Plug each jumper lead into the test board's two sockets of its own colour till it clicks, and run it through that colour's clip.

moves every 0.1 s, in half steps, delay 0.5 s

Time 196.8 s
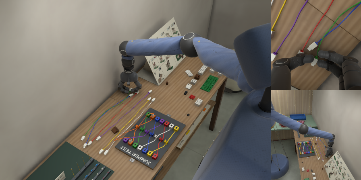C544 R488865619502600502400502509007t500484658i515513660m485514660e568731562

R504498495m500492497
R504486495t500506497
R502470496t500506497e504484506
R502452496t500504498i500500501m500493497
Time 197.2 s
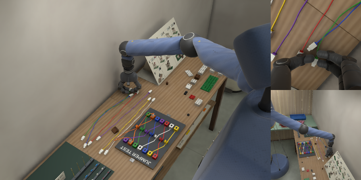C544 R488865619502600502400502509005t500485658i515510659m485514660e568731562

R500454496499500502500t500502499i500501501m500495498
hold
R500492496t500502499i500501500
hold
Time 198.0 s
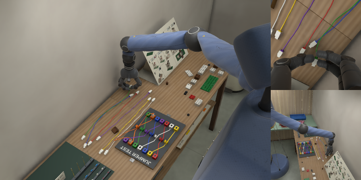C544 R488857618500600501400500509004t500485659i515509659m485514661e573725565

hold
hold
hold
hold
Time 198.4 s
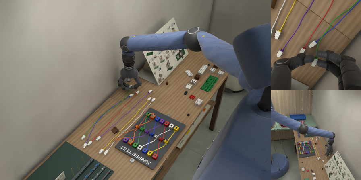C544 R488857618500600501400500509005t500484659i515510659m485514661e573725565

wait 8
R497468492
R492436483
R484410467501504503500
R475402447501506507500e535454520
R466398434503508512500e543456521
R461404426502508514500e543466517
R460410421502508514500e538474513
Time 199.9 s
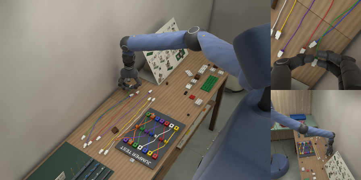C544 R487853618500600502400500509005t500484659i515510659m485514661e576721567

R458408422502510516500e530474511
R456408421502510516500
R461410421502510516500
R459408420502510516500
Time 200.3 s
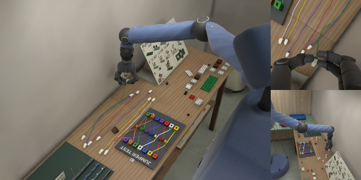C544 R481832607494600504401493514005t500484659i515510659m485514661e587711572

R462410418501510518500
R467420407500512520500e520488504
R475434397500516524500e526494505
R487454387500522530500
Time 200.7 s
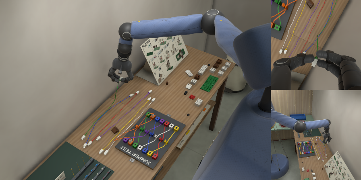C544 R472813590482598508404481520005t500484659i515510659m485514661e594705575

R503474379496526533500
R516498376493526536500
R524516377492528538500e557562499
R528530377491528540500e558568497
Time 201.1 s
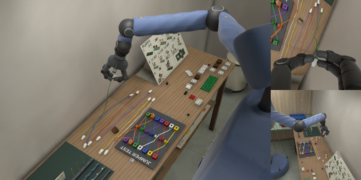C544 R464795572469594512410467528005t500484659i515510659m485514661e598702576

R530532382489526539500
R532536409489520535500
R529538439490516528500
R530540452490514526500
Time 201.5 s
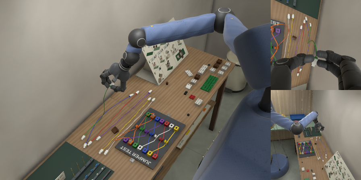C544 R465791547450585518428448546005t500484659i515510659m485514661e608711576

R530540456490514526500e585576476
R530540467489512526500e587566475
R528538477489510524500
R528538482492510523500
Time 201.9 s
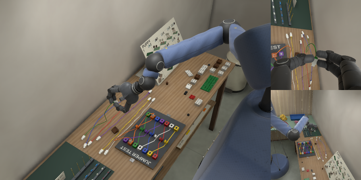C544 R471798526433571523453436561005t500484659i515510659m485514661e619727574

R528538486492510523500
R528542486492510523500
R530548482490510528500
R536554479485512533500
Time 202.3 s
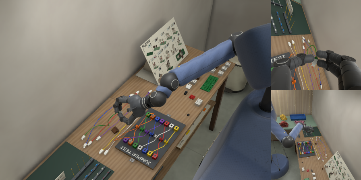C544 R477806518424560525472435571005t500484659i515510659m485513661e634741569

R542558479485512535500e538570453
R542562479486512537500e527566455
R544570474481512544500e529576445
R551578470477512547500e532584433
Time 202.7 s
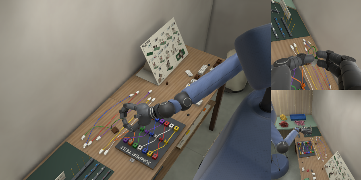C544 R482813514418550527487438577005t500484659i515510659m485513661e644756562

R540574478484510537500e521568444
R521562487494504519500e504546462
R506540496499502508500e499522482
hold
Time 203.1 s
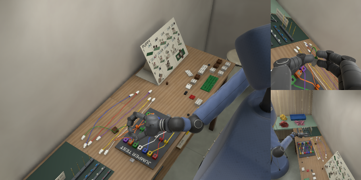C544 R490825510410532528509449586005t500484659i515510659m485513661e651771552

hold
hold
hold
hold
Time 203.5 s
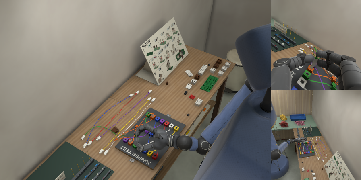C544 R497839507406516530523463590005t500484659i515510659m485513661e653781543

R499500497
hold
hold
hold
R499504497
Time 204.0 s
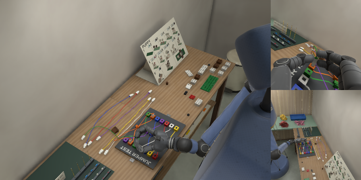C544 R497840507406515531524463590005t500484659i515510659m485513661e653781543

R498512499t500506497i500498499m500493497
R498518499t500509496i500495498m500491496
R499522497t500510494i500495497m500490495
R499524497i500496498m500489495
R499522497i500497499m500487494
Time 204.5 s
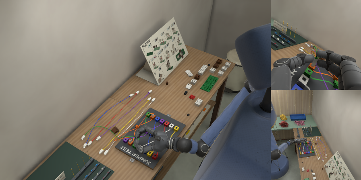C544 R497841507406515531524463590005t500484659i515510659m485513661e653782543

R501512498t500509495
R501504498m500487493
hold
hold
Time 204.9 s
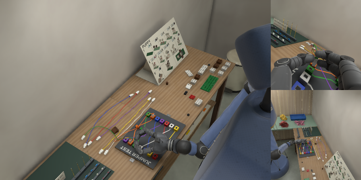C544 R496846507406515531524463590002t500486659i515505657m485514662e652784541

hold
hold
hold
hold
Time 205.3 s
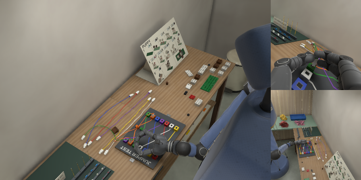C544 R496848507406515531524463590000t500486659i515504657m485514662e652785540

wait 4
R499498497498508499500e493508497
R499498497496514498500
R498498495494518499500m500486492
R499498497493520501500
R497498497495522502500
R499500497497522503500
R497500497498520504500t500510494i500499499m500485491e491548450
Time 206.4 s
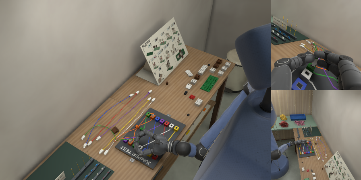C544 R496848507407516534526464589000t500486659i515503657m485514662e650787539

R497500497498520504500e503552438
R497498497498520505500e504550436
R500498496498518505500t500512493i500498499m500483490e498542445
hold
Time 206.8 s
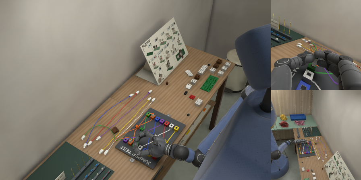C544 R496848507413517546539468586000t500486659i515503657m485514662e648795531

R499498497501504503500t500510494i500500501m500485491
R498498499t500508495i500502501m500486492
hold
hold
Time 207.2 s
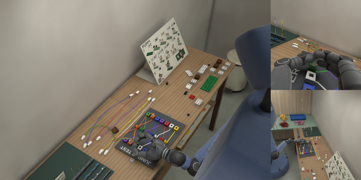C544 R496848508419516557552472581000t500486659i515503656m485515662e647805519

Re510502493
R499500497e517506486
R499502497e518508484
R498502499e515506487
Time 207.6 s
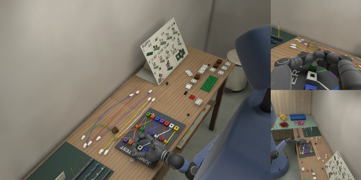C544 R496849508421514560555472579000t500486659i515503656m485515662e647807517

R498502499e510502493
R500502500
R501502498
R501502498
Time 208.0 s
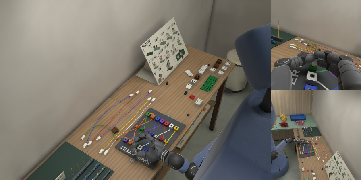C544 R496849508421514560555472579000t500486659i515504657m485514662e649808514

R501504498
R502504496t500510494i500498499m500484490
R502504496t500512493i500497498m500483489
Rt500514491i500496497m500481488
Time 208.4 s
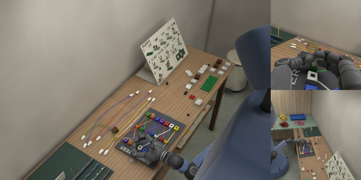C544 R495850508421514560555472579000t500486659i515504657m485514662e650809513

Rt500515490i500495497m500479487
Rt500517489i500495497m500478486
Rt500518488i500495497m500477485
R502504496t500519488i500494497m500476485
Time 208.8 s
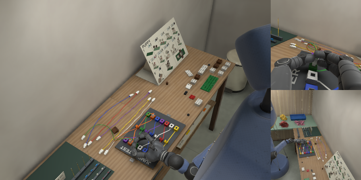C544 R496850508421514560555472579000t500486659i515503656m485515662e650809513

R504510495m500475485
R507514494
R506518496
Ri500494496m500473483
hold
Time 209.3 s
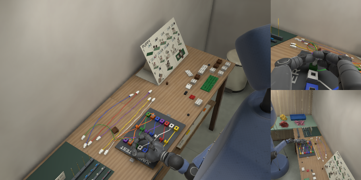C544 R496851508421514560555472579000t500487659i515500655m485515662e650809513

R501504498
hold
hold
hold
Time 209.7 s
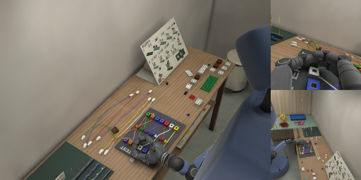C544 R496853507421514560555472579000t500488659i515500655m485515663e651810512

R501502498
hold
hold
R501500498
Rt500514491i500495497m500479487
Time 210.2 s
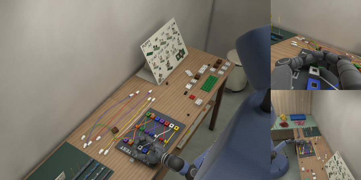C544 R496853507421514560555472579000t500488659i515500655m485515663e651810511

R501498498t500505497i500498499m500492496
Rt500499500i500501500m500501500
Rt500498500i500502500m500502500
Rt500496500i500504500m500504500
R499498497t500495500i500505500m500505500
Rt500494499i500514502m500505498
Ri500514504m500501498
Rm500499498
Ri500506503
hold
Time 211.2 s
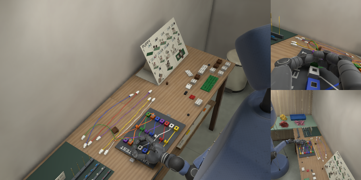C544 R496853507421514560555472579003t500485660i515502655m485518663e651810511

Ri500502501m500499499
hold
hold
hold
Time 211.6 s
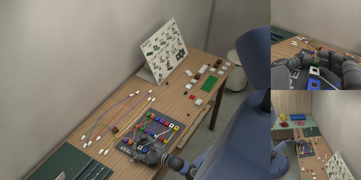C544 R496853507421514560555472579016t500480659i515516659m485520661e651810511

R508482492500500496500t500499500i500502500m500501500
R512468488500498489500
R502464496503492473500e508470541
R486468507506486457500e495460561
R476478514503486458500e489460559
R477486512503488469500t500505500i500496500m500496500e489468545
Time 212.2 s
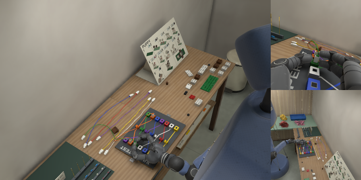C544 R496853507421515560555472579017t500479659i515518660m485519660e651809512

R489490506501494483500t500506500i500495500m500495500e494478528
R498496499501498494500i500495500m500495500
Rt500504500i500495500m500495500
Rt500503500i500495500m500495500
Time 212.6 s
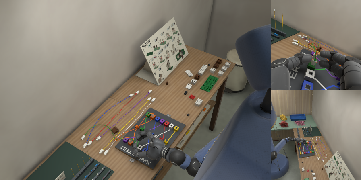C544 R496846507423531555542459581019t500479659i515520660m485520660e651803521

Rt500503500i500495500m500495500
Rt500503500i500495500m500495500
Rt500504500i500495500m500495500
Rt500504500i500495500m500495500
